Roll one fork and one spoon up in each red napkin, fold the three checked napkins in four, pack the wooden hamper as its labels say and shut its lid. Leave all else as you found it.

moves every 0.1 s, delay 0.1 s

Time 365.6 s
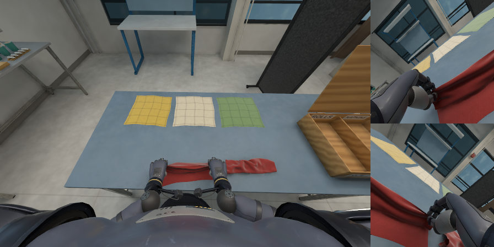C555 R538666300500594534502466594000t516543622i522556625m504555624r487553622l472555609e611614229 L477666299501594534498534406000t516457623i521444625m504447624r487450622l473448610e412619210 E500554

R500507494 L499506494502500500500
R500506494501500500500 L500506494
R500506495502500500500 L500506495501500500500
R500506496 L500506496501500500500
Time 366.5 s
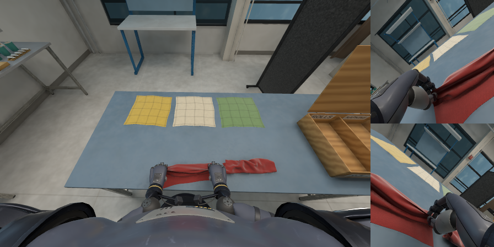C555 R538670296500593537502463593000t516543622i522556625m504555624r487553622l472555609e611614226 L477670295501593537498537407000t516457623i521444625m504447624r487450622l473448610e413618206 E500554

R500503500498500500500 L500502500498500500500
R500503500497500500500 L499503500497500500500
R500503499496500500500 L499503500496500500500
R501501499496500500500t500502500i499496499r500501500l500501500 L500502499496500500500t500496499i500505499m501500500r500498500l499498500
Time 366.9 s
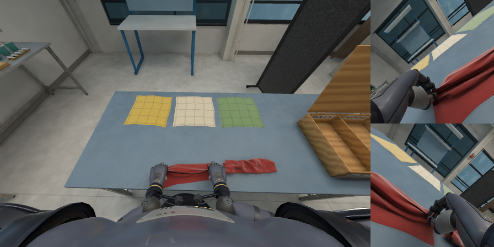C555 R538671296500594535502465594000t516543622i522556625m504555624r487553622l472555609e610614226 L477671295501594535498535406000t516457623i521444625m504447624r487450622l473448610e413618207 E500554

R501500499496500499500t499494502i499502500m500505501r500507500l500507500 L500500499496500500500t500504501i500499500m500496501r500493500l499492500
R500499499496500500500t499488502i500506500m500507501r500509500 L500498499496500500500t500511502i500494500m500491501r501493499l500489500
R499498499496500500500t499489502i500506501m500506501r500508500l500508500 L499498500496500501500t499509501i500496500m500494500r500492500l500495499
R500498500496500500500t500489501i500508501m500507501r500508500l500509500 L500499500496500500500t499512501i500491500m500491500r500489500l500491500
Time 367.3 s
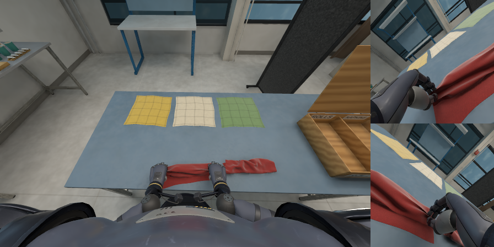C555 R538671295501595530502470595003t515540623i521557625m504558624r487557622l472559609e611614227 L477671295501595530498530405000t515459623i521443625m504444625r487446622l472443610e412619208 E500554

R500498500496500500500t500495500i500504500m500504500r500505500l500506500 L500498499496500500500t500505500i500497500m500497500r500494500l500495500
R500496500496500500500t500495500i500505500m500505500r500505500l500505500 L500496500496500500500t500507500i500494500m500494500r500493500l500492500
R500494500496500500500 L500494501496500500500t500503500m500497500
R500493501496500500500t500496500i500504500m500504500r500504500l500504500 L500493501496500500500t500505500i500495500m500495500r500495500l500495500
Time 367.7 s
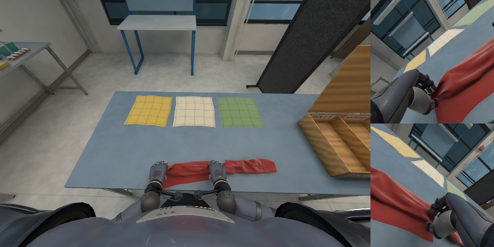C555 R538670295501597523502477597023t515528624i521566625m504566625r487567622l472569609e611614228 L477670294501597523498523403021t515471624i521435625m504435625r488435621l472433609e412619210 E500554

R500492501495500500500t500496500i500504500m500503500r500504500l500504500 L500492500495500500500r500496500
R500492501494500500500m500503500 L500492501494500500500t500504500i500497500m500496500r500496500l501497500
R500491502494500500500t500497500i500503500m500503500r500503500l500503500 L500491502494500500500t500504500i500497500m500496500r500497500l501497500
R500492504494500500500 L500492504494500500500r500498500l500497500
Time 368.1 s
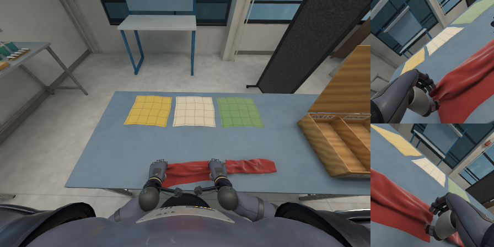C555 R538667295500599516502484599032t515523624i521571625m504571625r487571622l472573609e612614230 L477667294501599516498516401031t515476624i521430625m504430625r488429621l472427609e412620212 E500554

R500493506494500500500t500498500i500502500m500502500r500502500l500502500 L500493506494500500500i500498500r500498500
R500493511494500500500 L501493511494500500500
R500494514495500500500t500498500e499501518 L501494514494500500500t500501500i500499500m500499500l500499500
R500495516496500500500 L500496515495500500500i500499500
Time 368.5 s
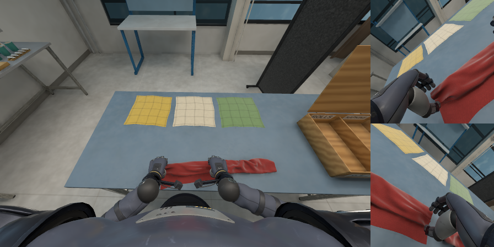C555 R538664296500600509502491600037t515521624i521573625m504573625r487574622l472575609e611614234 L477664296501600509498509400037t515479624i521427625m504427625r488426621l472425609e414622217 E500554

R501497514496500500500 L499497514497500501500
R500498508 L500498508498500501500
hold
hold
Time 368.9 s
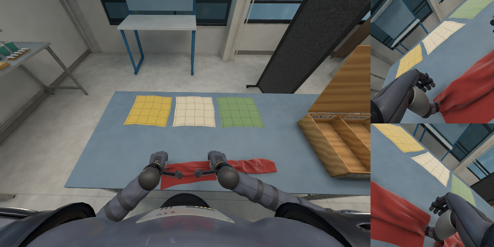C555 R538663302500600502502498600039t514520624i521573625m504573625r487574622l472576609e611615240 L477663302500600502497502400039t515480624i521426625m504426625r488426622l472424609e416625223 E500554

hold
R499503504t501500500r500499500l500499500 L500503502t501499500r500501500l500501500
R499506509t501505500i500497500m500499500r500498500l500498500 L501507504t501495500i500502500m500501500r500503500l500503500e498500504
R499509511t500503500i500498500m500498500 L501510505t500498500i500503500m500503500
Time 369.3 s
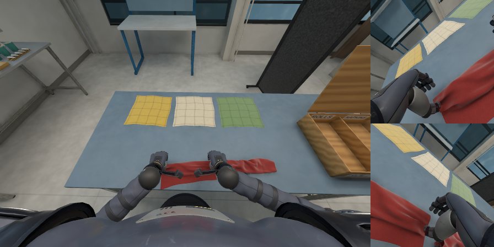C555 R538663303500600502502498600039t515520624i521573625m504573625r487574622l472575609e610615241 L477663302500600502497502400038t515480624i521426625m504426625r488426622l472424609e416625224 E500554

R499511510t500503500i500498500m500499500r500498500 L501512504t500497500i500502500m500501500
R499512508m500498500 L502513503t499500500i500502500m500502500
R499513505t500503500i500498500m500499500 L501514501t500497500m500501500
R499514502t500499500i500499500m501500500 L500514501t500501500i500499500m500499500r500501500l500501500
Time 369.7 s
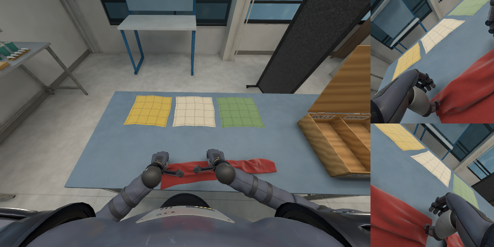C555 R538668307500600502502498600033t515523624i521571625m504572625r487571622l472574609e609616242 L478668304500600502498502400033t515476624i521429625m504428625r488429621l472427609e416625225 E500554

R500514500t500499500m500499500 L500513500i499500500m500501500r499500500l501500500
R500512500i500501500 L500511500i499500500r499500500
R500510500 L500509500i500501500r500499500
R500507500 L500505500r501500500
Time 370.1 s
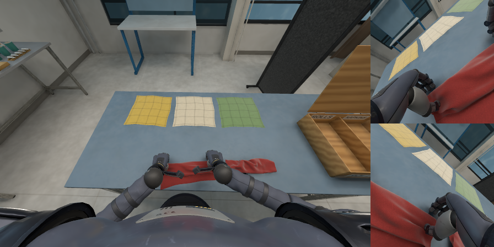C555 R537673308500600502502498600032t515523624i521570625m504570625r487571622l472574609e607617241 L478674304500600502498502400033t515477624i520429625m504429625r487429621l473427609e417625224 E500554

Ll499500500
hold
Rt500499501
Rt500501501i500498500m500499500r500498500l501497500 Lt500498500i500502500m500502500r500502500l500502500
